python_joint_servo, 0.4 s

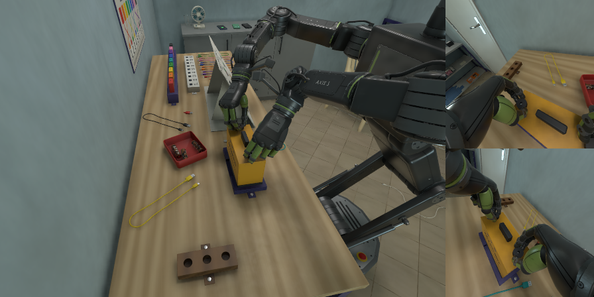R joints 99 42 -104 99 100 -40 22, 510 -69 139, -19 26 -95, 80 60 1, 17, tips 15 32 124, 24 62 124, 6 65 125, -10 41 62, -21 39 56. L joints 107 19 -110 107 66 -91 148, 509 67 139, 24 -18 -96, -60 -80 0, 18, tips 16 -31 124, 24 -64 125, 6 -64 124, -10 -40 63, -21 -39 57. Torso joints 370. Base. Camera 671 503 566, -13 -73 -67, -98 18 0
right.servo_j([1.734, 0.736, -1.820, 1.719, 1.746, -0.701, 0.392])
right.gripper.move(0.017)
right.move_thumb(0.015, 0.032, 0.124)
right.move_index(0.024, 0.062, 0.124)
right.move_middle(0.006, 0.065, 0.125)
right.move_ring(-0.010, 0.041, 0.062)
right.move_little(-0.021, 0.039, 0.056)
left.servo_j([1.864, 0.332, -1.923, 1.872, 1.145, -1.591, 2.584])
left.gripper.move(0.018)
left.move_thumb(0.016, -0.031, 0.124)
left.move_index(0.024, -0.064, 0.125)
left.move_middle(0.006, -0.064, 0.124)
left.move_ring(-0.010, -0.040, 0.063)
left.move_little(-0.021, -0.039, 0.057)
torso.move(0.370)
base.move(0.000, 0.000, 0.000)

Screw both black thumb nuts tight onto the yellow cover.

right.servo_j([1.829, 0.722, -1.918, 1.899, 1.231, -0.771, 1.271])
right.gripper.move(0.003)
right.move_thumb(0.017, 0.052, 0.117)
right.move_index(0.022, 0.054, 0.122)
right.move_middle(0.006, 0.053, 0.121)
right.move_ring(-0.010, 0.041, 0.059)
right.move_little(-0.021, 0.040, 0.053)
left.servo_j([1.902, 0.629, -1.988, 1.986, 1.018, -0.995, 1.819])
left.gripper.move(0.003)
left.move_thumb(0.017, -0.055, 0.114)
left.move_index(0.022, -0.053, 0.121)
left.move_middle(0.005, -0.053, 0.119)
left.move_ring(-0.010, -0.040, 0.058)
left.move_little(-0.021, -0.039, 0.053)
